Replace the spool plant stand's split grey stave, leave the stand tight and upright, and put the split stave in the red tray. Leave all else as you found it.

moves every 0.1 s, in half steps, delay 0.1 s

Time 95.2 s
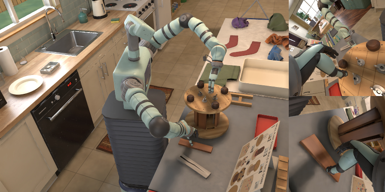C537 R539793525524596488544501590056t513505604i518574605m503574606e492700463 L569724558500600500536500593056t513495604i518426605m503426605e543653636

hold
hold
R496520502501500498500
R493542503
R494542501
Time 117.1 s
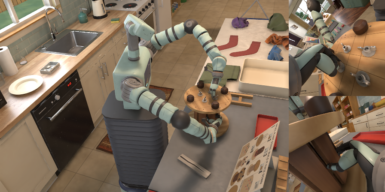C537 R570776553479530593597497523039t516513604i519565605m505565605e516711483 L573745567500600500536500593000t518463568i514458605m505463563e550665641

L539498521
L543498497
L535500475
L515500462i499498501
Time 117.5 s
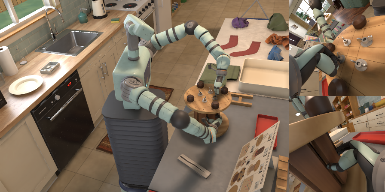C537 R570776553479531593597497523039t516513604i519565605m505565605e516711483 L581745567500600500536500593000t518463568i515461604m505463563e552669639

L491500459i499498501
L469500470i499498501
Rt497539485 L456500491i499496501e491478496
L460498514i499496501
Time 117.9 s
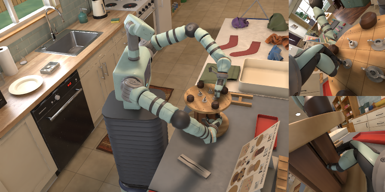C537 R570776553479530593597497523039t516513604i519565605m505565605e516711483 L576745561500600500536500593000t518463568i515461604m505463563e551667635

Rt501539486 L473498535
L496498543i499496501
L519498541i499498501
L534498525i500502500
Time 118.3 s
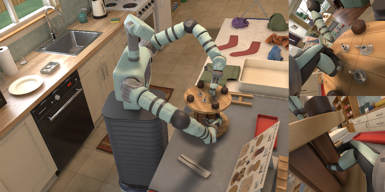C537 R570776553479531593597497523039t517513604i519565605m505565605e516711483 L574745569500600500536500593000t518463568i513452607m505463563e550665642

L544500502
L545500479
Rt500536487i498472492m499482495 L532500459i500505499
L499498454i500502499
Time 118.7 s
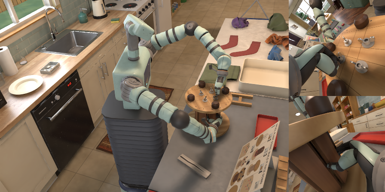C537 R571776553479531593597497523039t517514604i520566605m505566605e516711483 L581745566499600500536500593000t518463568i515462604m505463563e552669637

L473498464i499499500
L459500486i499497501
Rt498538485m499484495 L453500506i498494503
L465500528
